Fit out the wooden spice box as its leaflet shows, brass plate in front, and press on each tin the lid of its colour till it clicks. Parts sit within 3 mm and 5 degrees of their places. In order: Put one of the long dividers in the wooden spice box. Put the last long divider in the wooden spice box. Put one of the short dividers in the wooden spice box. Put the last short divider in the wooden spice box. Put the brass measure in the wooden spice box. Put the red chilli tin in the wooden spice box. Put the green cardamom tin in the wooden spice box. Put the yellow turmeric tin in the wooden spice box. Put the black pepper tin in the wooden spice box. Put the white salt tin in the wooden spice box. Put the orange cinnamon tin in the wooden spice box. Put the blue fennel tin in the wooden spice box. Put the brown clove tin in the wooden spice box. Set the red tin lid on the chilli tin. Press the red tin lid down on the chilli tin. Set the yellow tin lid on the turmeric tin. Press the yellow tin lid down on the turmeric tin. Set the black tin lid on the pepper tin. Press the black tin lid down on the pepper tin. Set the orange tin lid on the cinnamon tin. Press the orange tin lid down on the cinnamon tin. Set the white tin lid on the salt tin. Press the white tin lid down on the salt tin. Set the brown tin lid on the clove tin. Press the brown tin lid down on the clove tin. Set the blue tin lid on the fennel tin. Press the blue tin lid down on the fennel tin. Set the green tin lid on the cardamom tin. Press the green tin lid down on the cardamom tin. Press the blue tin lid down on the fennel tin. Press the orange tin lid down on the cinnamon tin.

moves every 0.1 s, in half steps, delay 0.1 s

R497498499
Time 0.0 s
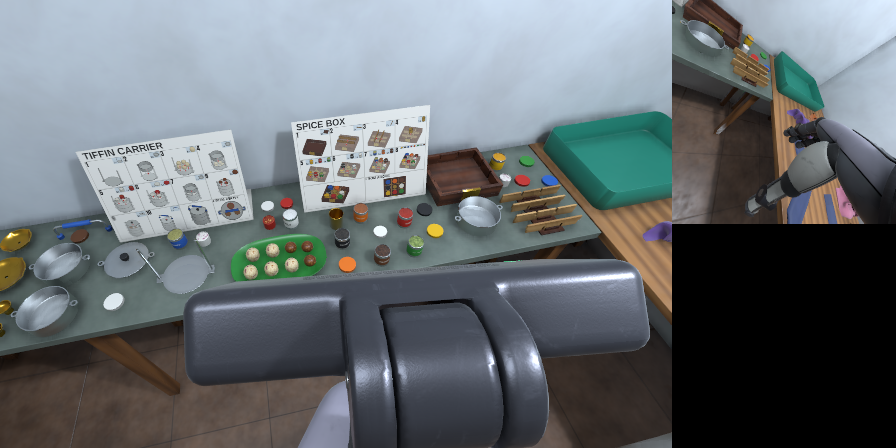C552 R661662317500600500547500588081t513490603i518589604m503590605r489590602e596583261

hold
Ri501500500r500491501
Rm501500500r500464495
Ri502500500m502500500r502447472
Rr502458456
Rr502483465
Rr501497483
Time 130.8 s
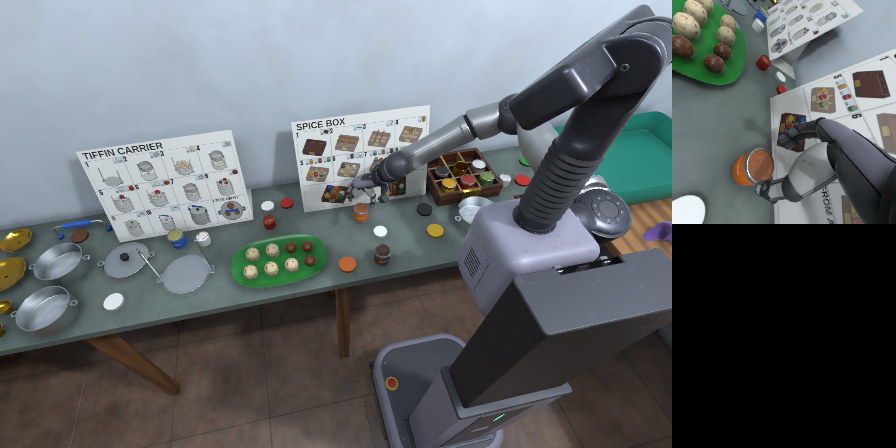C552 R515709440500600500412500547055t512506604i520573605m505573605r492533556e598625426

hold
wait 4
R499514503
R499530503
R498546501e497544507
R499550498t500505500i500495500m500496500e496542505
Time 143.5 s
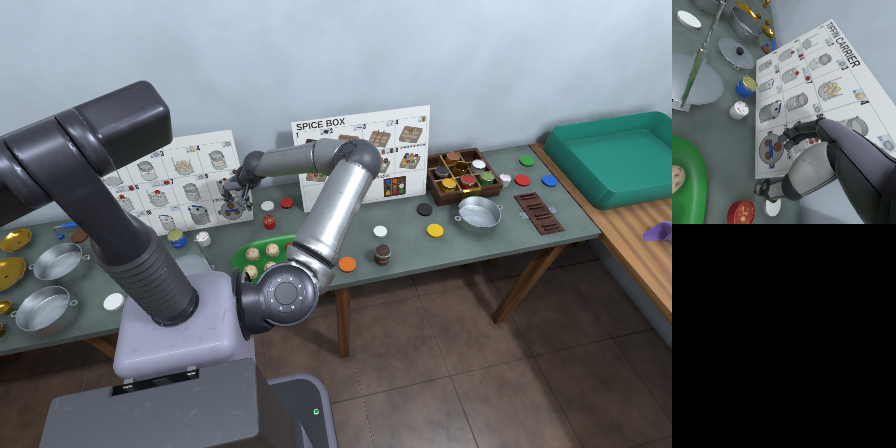C552 R423694423500600500412500548054t513506605i520573605m505573605r492533555e504620382

B497560500
B497556500
B497551500
B497546500
B497541500
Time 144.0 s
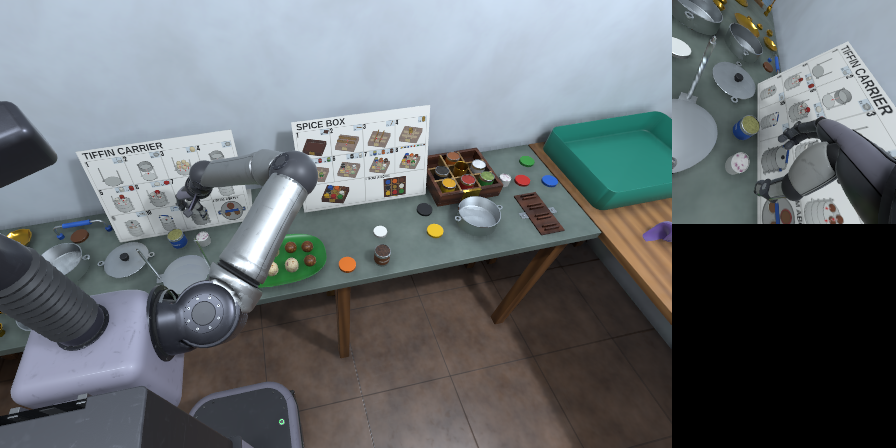C552 R396694416500600500412500548054t513506605i520573605m505573605r492533555e475620374

B498536500
B498530500
B499524500
B499518500
B499512500
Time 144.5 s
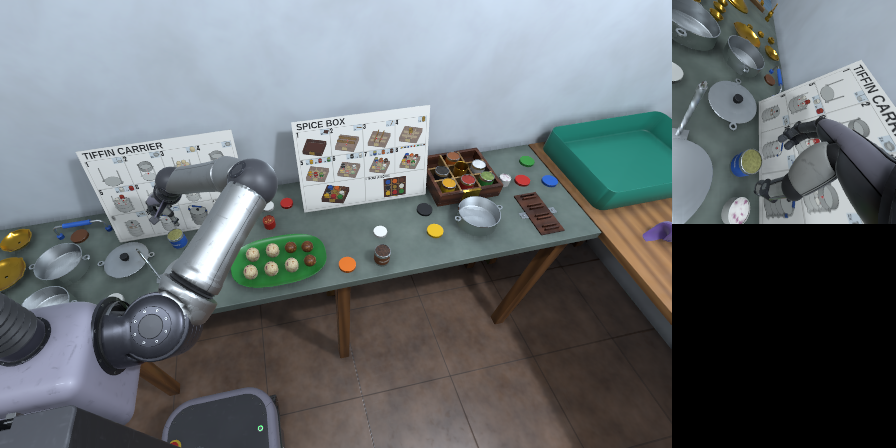C552 R378694411500600500412500548054t513506605i520573605m505573605r492533555e458620369

hold
hold
hold
hold
hold
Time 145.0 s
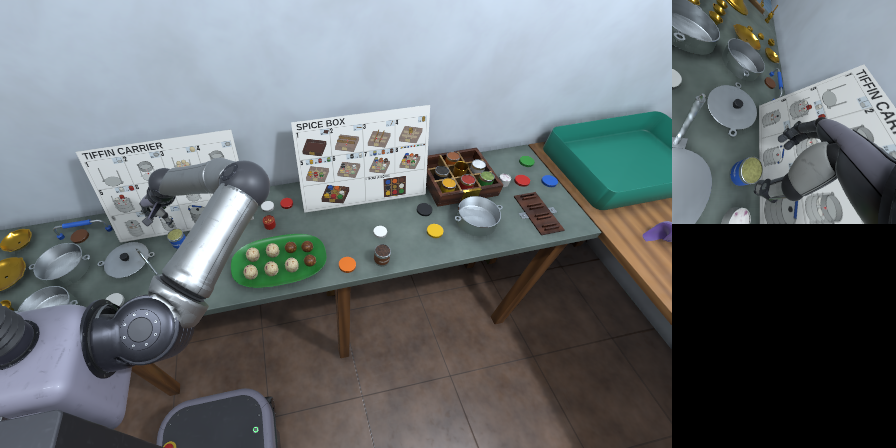C552 R374694410500600500412500548054t513506605i520573605m505573605r492533555e455620369

hold
hold
hold
R497522507
R494544516
R493566524
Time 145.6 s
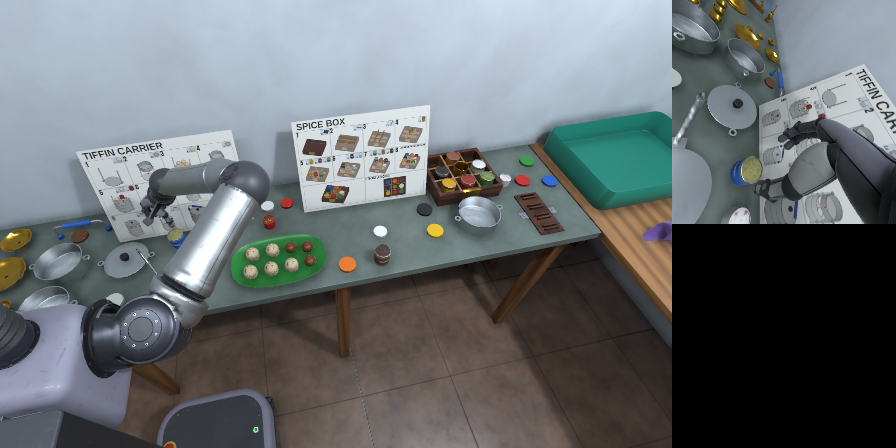C552 R374694411500600500412500548054t513506605i520573605m505573605r492533555e455620369

R492572527
R495566525
R496554519
R496534512
hold
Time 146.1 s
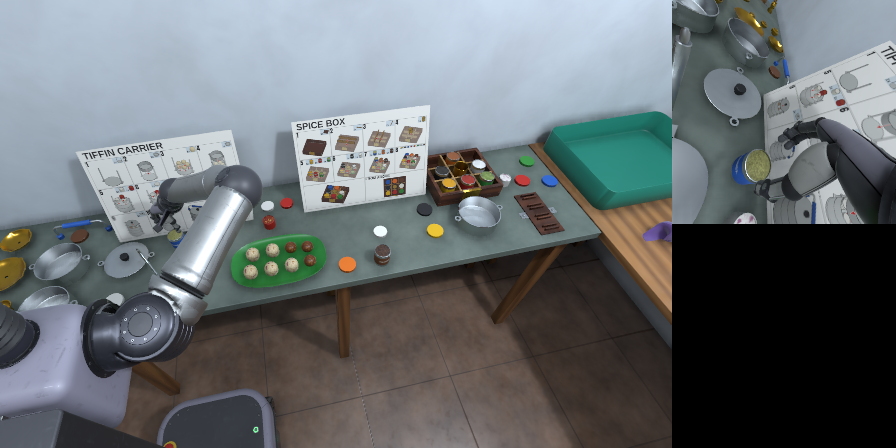C552 R373708416500600500412500548054t513506605i520573605m505573605r492533555e449627373

hold
hold
hold
R496530498e492518506
R494556499t500504500i500496500m500496500e485534510
R496560498t500505500i500495500m500495500
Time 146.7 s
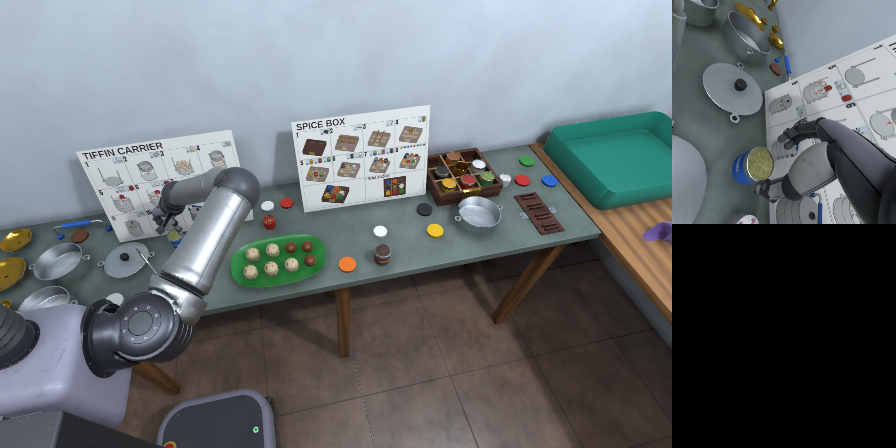C552 R373711417500600500412500548054t513506605i520573605m505573605r492533555e448629374

R496538498i500495500m500495500
Rt500504500i500495500m500495500
R498504497t500504500i500495500m500495500
Rt500504500i500495500m500495500
Rt500502500i500499500m500499500
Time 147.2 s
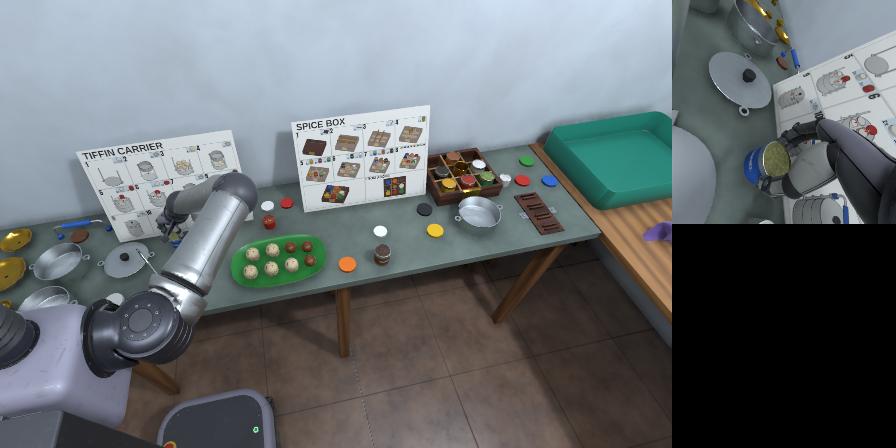C552 R372719417500600500412500548043t513511605i520566605m505566605r492533555e446633375

Rt500508499i499497499m500497499r500501499
Rt501514498i499495499m500495498r500500497
Rt501515498i499494499m500494498
Rt501515498i499492499m500492498r500500498
Rr500500498
Rr500500498
R499490498r500500498
R499476498
R505452494r500500498
R519430485
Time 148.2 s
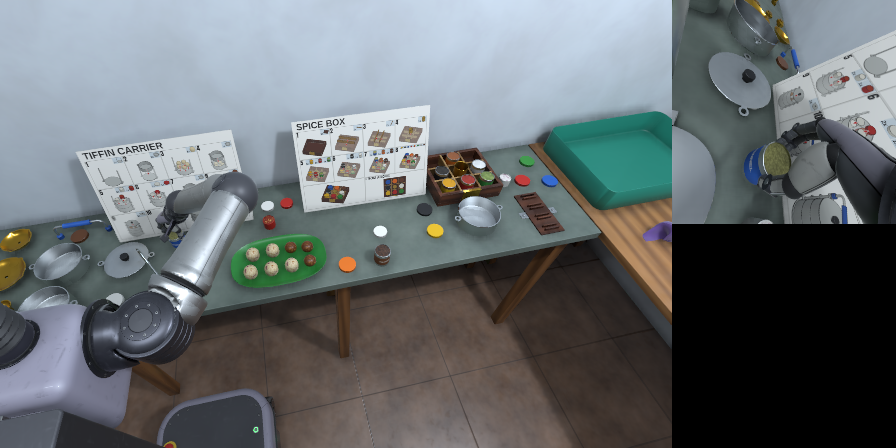C552 R372718417500600500412500548040t513512605i520564605m505564605r492534550e446633375

R536416475
R550418466r500501499
R552428462
R547442466e566482458
R534458475
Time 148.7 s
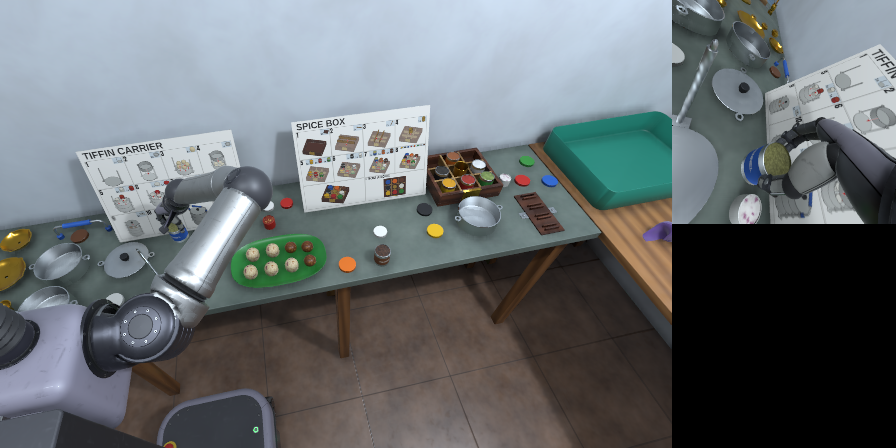C552 R380703412500600501412499548040t513512605i520564605m505564605r492535548e457624369

R519476485r500501499
hold
hold
hold
hold
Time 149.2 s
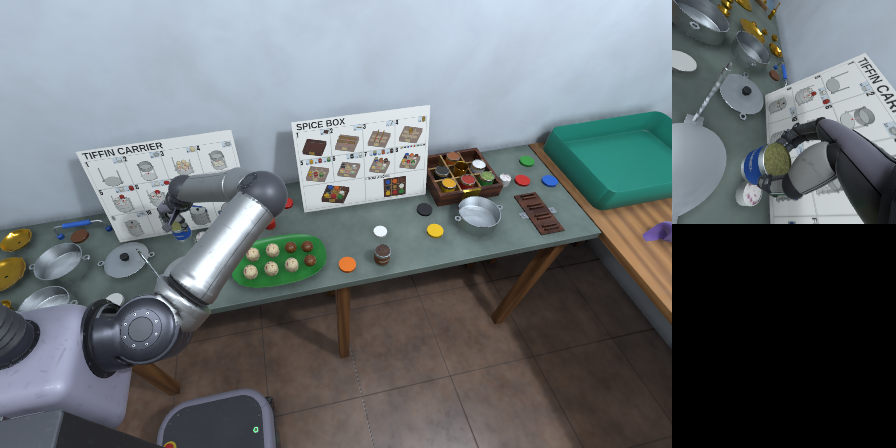C552 R384698409500600500412500548040t513512605i520564605m505564605r492536547e463623365

B500497500
B500492500
B501486500
B502480500
B502474500
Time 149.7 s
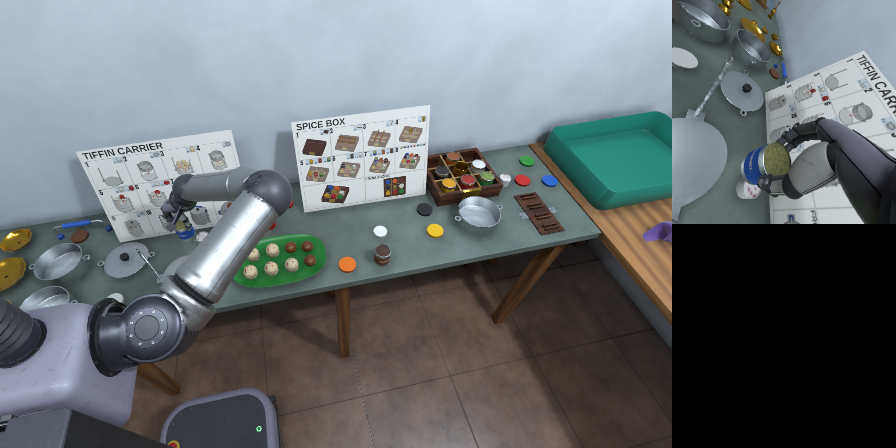C552 R387698410500600500412500548040t513512605i520564605m505564605r492536547e466623365

B502468500
B502463500
B502458500
B503453500
Rt500515497i500493499 B503448501
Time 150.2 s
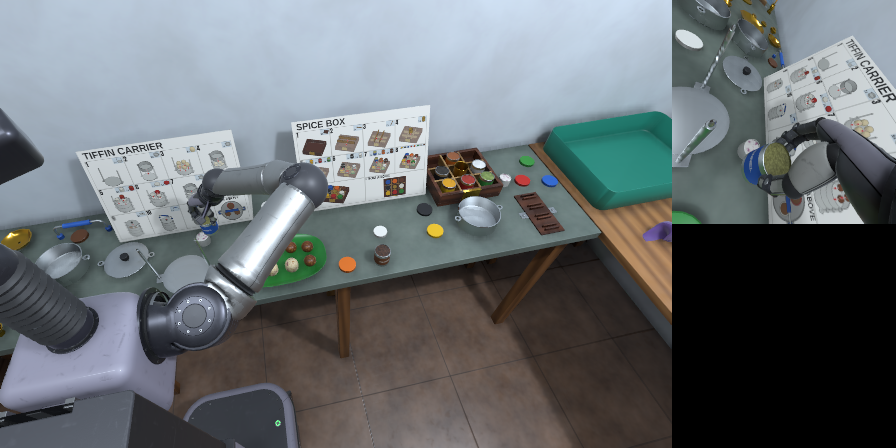C552 R403698414500600500412500548040t513512605i520564605m505564605r492536547e482623370

B503444501
B503440500
B504436500
B505433500
B505430500
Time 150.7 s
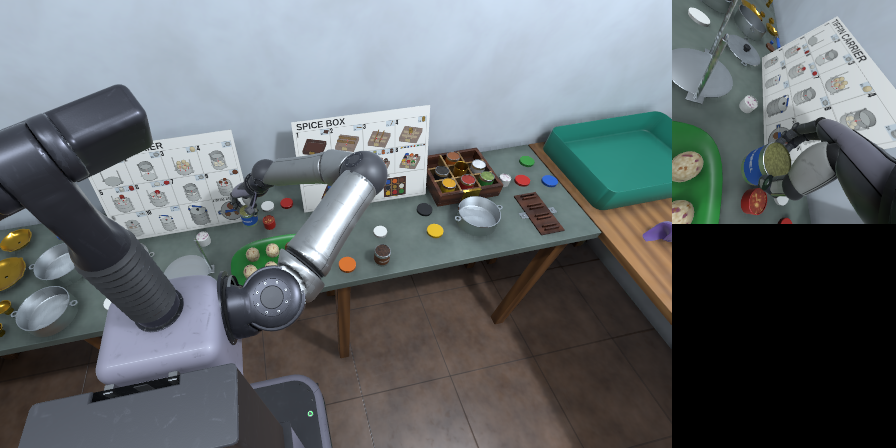C552 R434698422500600500412500548040t512512604i521564605m505565605r492536547e510623377

B504427500
B504425501
B505423501
B505422500
B505421500
